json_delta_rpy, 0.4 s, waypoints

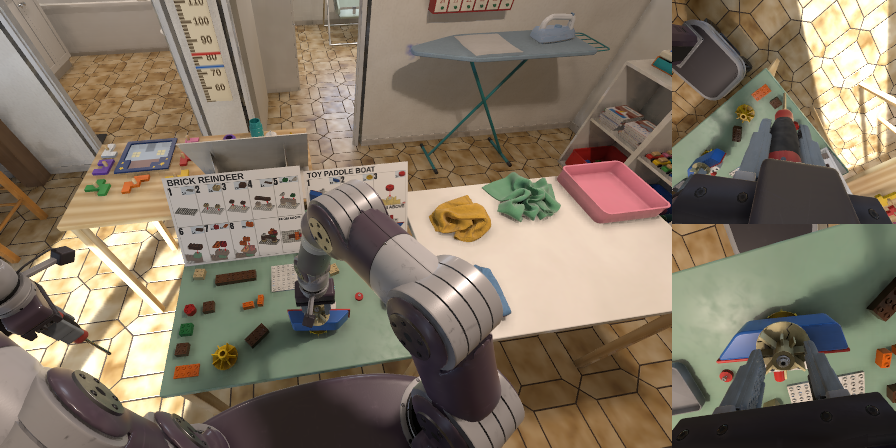R 382 -31 111, 0 0 -100, 10 100 0, 46. L 330 436 333, 2 -2 -100, 78 63 0, 30. Base. Camera 18 -13 901, 63 -12 -77, -19 -98 0

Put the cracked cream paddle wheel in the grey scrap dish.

{"right": {"position": {"x": -0.7, "y": -0.2, "z": 0.2}, "rotation": {"roll": -0.1, "pitch": 0.1, "yaw": 0.0}, "grip": 0.00}, "left": {"position": {"x": 0.0, "y": 0.0, "z": 0.2}, "grip": 0.22}, "base": {"forward": -0.1, "left": 0.0, "turn_left": 0.0}}
